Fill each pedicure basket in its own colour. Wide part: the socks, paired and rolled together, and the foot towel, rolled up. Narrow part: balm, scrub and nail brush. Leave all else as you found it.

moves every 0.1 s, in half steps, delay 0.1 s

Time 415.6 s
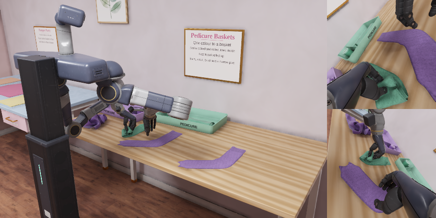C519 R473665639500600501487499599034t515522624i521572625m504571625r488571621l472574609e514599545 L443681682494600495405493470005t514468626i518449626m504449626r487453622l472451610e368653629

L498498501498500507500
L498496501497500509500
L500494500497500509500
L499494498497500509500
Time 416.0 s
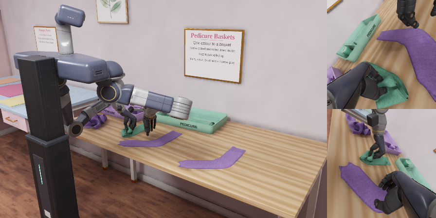C519 R473665639500600501487499599034t515522624i521572625m504571625r488571621l472574609e514599545 L443681683489599493405488470004t513468626i518449626m504449626r487453622l472451610e370653631

L497494499497500511500
L498494501497500511500
L500494500497500509500
L500494500497500509500
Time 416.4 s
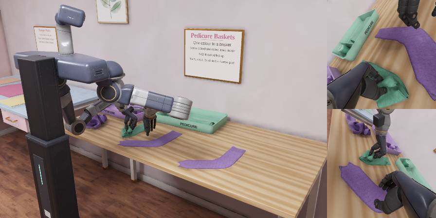C519 R473665639500600501487499599034t515522624i521572625m504571625r488571621l472574609e514599545 L443680682481598491407479470004t513469626i518449626m504449626r487453622l472451610e373652635

L500494500497500509500
L500494500497500509500
L497494499497500511500
L497494499497500511500
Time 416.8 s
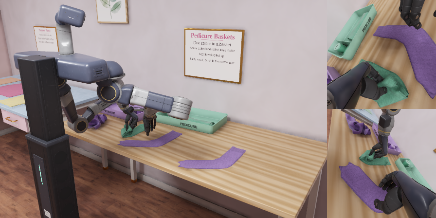C519 R473665639500600501487499599034t515522624i521572625m504571625r488571621l472574609e514599545 L443679683474596488409472471004t513469626i518449626m504449626r487453622l472451610e376650638

L497496499497500509500
L496494499497500509500
L493496498497500511500
L491496497497500511500
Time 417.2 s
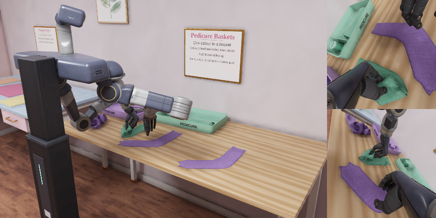C519 R473665639500600501487499599034t515522624i521572625m504571625r488571621l472574609e514599545 L442677682467593486411464472004t513469626i518449626m504450626r487453622l472451610e379648640

L491496497497502509500
L491498497495502510500
L491498497495500512500
L493496498497500511500
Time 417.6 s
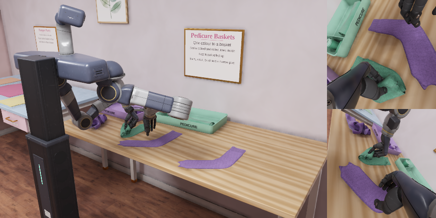C519 R473665639500600501487499599034t515522624i521572625m504571625r488571621l472574609e514599545 L440677682459590483414456474004t513469626i518449625m504450626r487453622l472451610e381647642

L492498496497502509500
L491498497497502509500
L484500495497502509500
L477502493499502509500
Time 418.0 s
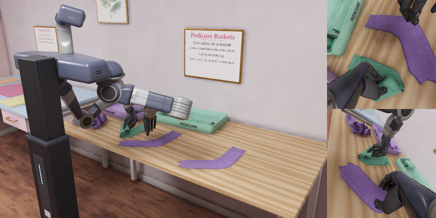C519 R473665639500600501487499599034t515522624i521572625m504571625r488571621l472574609e514599545 L438676681452586482418449476004t514469626i518449625m504450626r487453622l472451610e383646644

L474506491498502507500
L481510493499502504500
L490510495
L495510497
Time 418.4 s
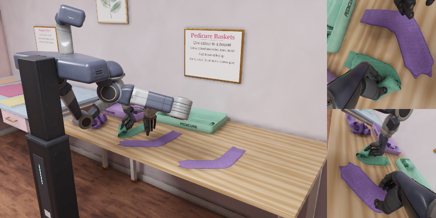C519 R473665639500600501487499599034t515522624i521572625m504571625r488571621l472574609e514599545 L434678680447583481420444478004t514469626i518449625m504450626r487453622l472451610e382647643

hold
L498502501
hold
hold
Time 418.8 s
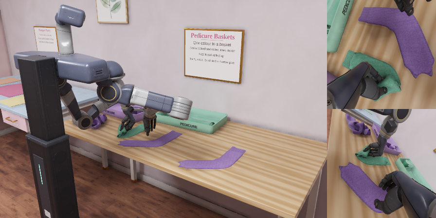C519 R473665639500600501487499599034t515522624i521572625m504571625r488571621l472574609e514599545 L434679680447583482420444478004t514469626i518449625m504450626r487453622l472451610e381647643

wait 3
L502500499502500493500t504474491r500500499
L504498501503500484500t503482494i502506497m500500498r500494500l499495500
L503498501505500482500t502496498i503493500m500489500r500483502l499487500
L503500501505500482500t501503499i502485501m500486500r500484500l500484500
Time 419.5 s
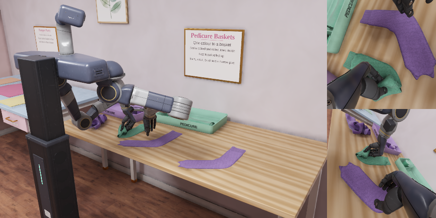C519 R473665639500600500487499599034t515522624i521572625m504571625r488571621l472574609e514599545 L435679680452586483417449477005t514469626i518449626m504449626r487452622l472450610e380648642

L504500501505500482500t501506499i502485499m500486499r501490499
L504498501505500484500t501507500i501487499r501494498l500493500
L500498500503500491500t500503500i501496500m500496500l501495500
Lm501500500r500497500
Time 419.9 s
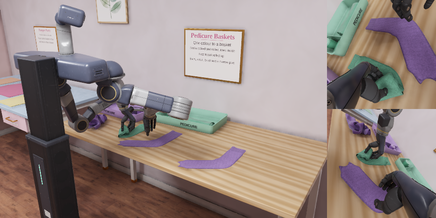C519 R473665639500600501487499599034t515522624i521572625m504571625r488571621l472574609e514599545 L436680680462592486412460476022t515471624i521435625m504435625r487437622l472435610e376650638

Li500503500m500501500
Lt500499500
hold
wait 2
L504498501501500497500t500507500i500493500m500493500r500493500l500493500
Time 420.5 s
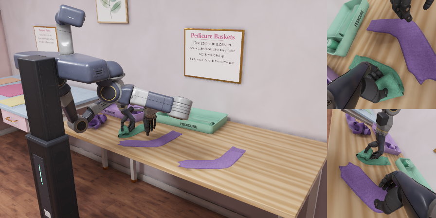C519 R473665639500600500487499599034t515522624i521572625m504571625r488571621l472574609e514599545 L436680680465593486411462475024t515473624i521434625m504433625r488433621l473431610e376650638

L509498501502500493500
L511496503503502489500
L514490504505502488500
L514480504505500488500
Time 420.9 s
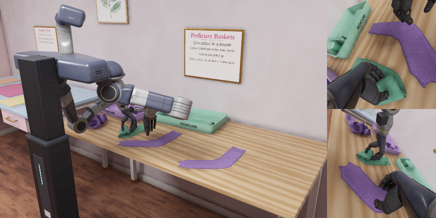C519 R473665639500600500487499599034t515522624i521572625m504571625r488571621l472574609e514599545 L439679681470595488409468476037t515479624i521427625m504427625r488427622l473424610e375650638

L511472503502500487500
L503470501502500487500
L496474499504500486500
L491478497504502486500
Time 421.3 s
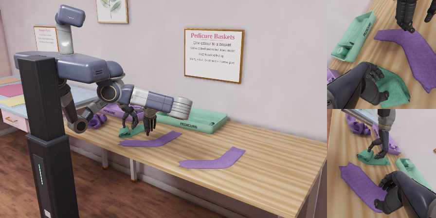C519 R473665639500600500487499599034t515522624i521572625m504571625r488571621l472574609e514599545 L441673682479597491406477475038t515480624i521427625m504426625r488426622l473424610e375650637

L489480497504502486500
L489482497504502486500
L489484497502502487500
L489484497502502487500
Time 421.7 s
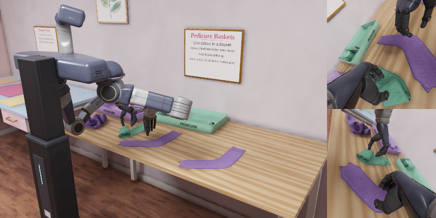C519 R473665639500600501487499599034t515522624i521572625m504571625r488571621l472574609e514599545 L440669681489599494404488476038t515480624i521427625m504426625r488426622l473424610e372652634

L489484497502502487500
L489484497504502486500
L486486496504502486500
L486490496502502487500
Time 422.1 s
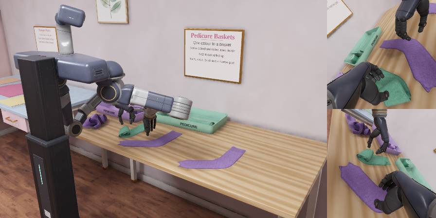C519 R473665639500600500487499599034t515522624i521572625m504571625r488571621l472574609e514599545 L438666681500600497403499477038t515480624i521427625m504426625r488426622l473424610e369653631

L484496497503502489500
L484498497502502487500
L484498497502502487500
L484500497502502487500
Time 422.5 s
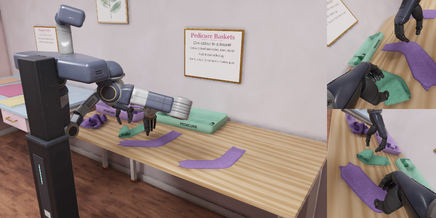C519 R473665639500600500487499599034t515522624i521572625m504571625r488571621l472574609e514599545 L436665680509600498403509478038t515480624i521427625m504426625r488426622l473424610e365654626

L484500495502502487500
L482498497502502487500
L482498497502502487500
L484500495502502487500
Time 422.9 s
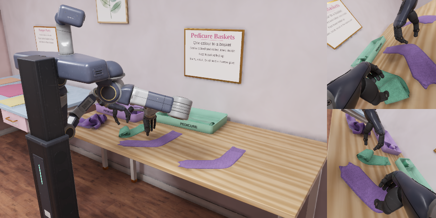C519 R473665639500600500487499599034t515522624i521572625m504571625r488571621l472574609e514599545 L433665680519598500404519480038t515480624i521427625m504426625r488426622l473424610e361655621

L484500497504502486500
L487500498503502489500
L489500497501502491500
L489498497502502493500
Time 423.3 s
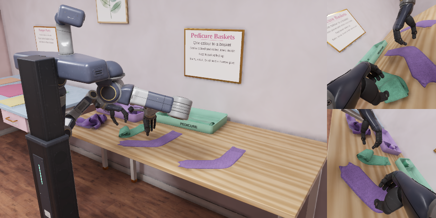C519 R473665639500600501487499599034t515522624i521572625m504571625r488571621l472574609e514599545 L430665679528596501406528482038t515480624i521427625m504426625r488426622l473424610e358655616

L491498499503502495500
hold
L497500499499500498500
hold
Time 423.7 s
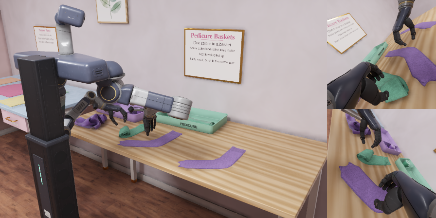C519 R473665639500600500487499599034t515522624i521572625m504571625r488571621l472574609e514599545 L429665679531595502406531484038t515480624i521427625m504426625r488426622l473424610e357655614

hold
L499500498
hold
L499502496t500498500r500501500l500501500
L496518493499504498500t500499500i500501500m500501500
L493536490501510497500
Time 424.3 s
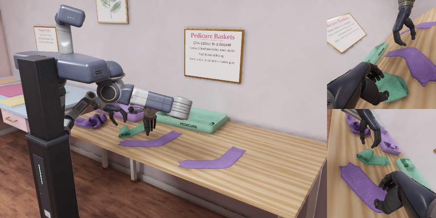C519 R473665639500600500487499599034t515522624i521572625m504571625r488571621l472574609e514599545 L429665679531595502407531483038t515479624i521427625m504426625r488426622l473424610e357655614

L491546490501512496500
L493548492500510494500
L496548495500504494500
L499544496502502493500
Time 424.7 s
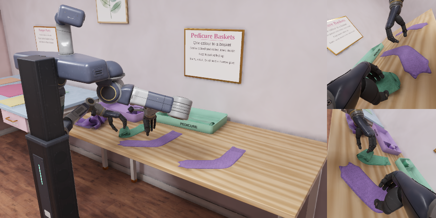C519 R473665639500600500487499599034t515522624i521572625m504571625r488571621l472574609e514599545 L428676677535594499407535491036t515479624i521428625m504427625r488427622l473425610e355655611

L499526498
L498510501
hold
hold
